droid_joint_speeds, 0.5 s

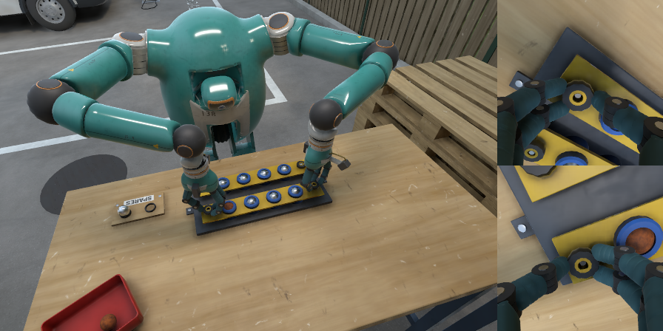R joints 97 50 -87 100 93 -76 -3, 461 -108 906, 0 0 -100, 30 95 0, 19, tips 0 -18 144, 12 18 145, -12 19 146. L joints 80 62 -68 105 -94 86 3, 460 202 907, 0 0 -100, 55 -84 0, 20, tips 0 19 145, 12 -20 146, -12 -17 146. Torso joints 473. Base. Camera 924 -73 1493, -70 14 -70, 24 97 -5

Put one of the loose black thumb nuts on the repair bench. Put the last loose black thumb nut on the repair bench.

[-0.02, -0.01, 0.02, -0.02, -0.01, -0.02, -2.09, 0.96, 0.000, -0.004, 0.006, 0.000, 0.007, 0.004, 0.000, 0.006, 0.005, -0.02, 0.00, 0.02, 0.01, -0.02, 0.01, 2.06, 0.96, 0.000, 0.001, 0.004, 0.000, 0.000, 0.000, 0.000, -0.003, 0.003, 0.001, 0.000, 0.000, 0.000]
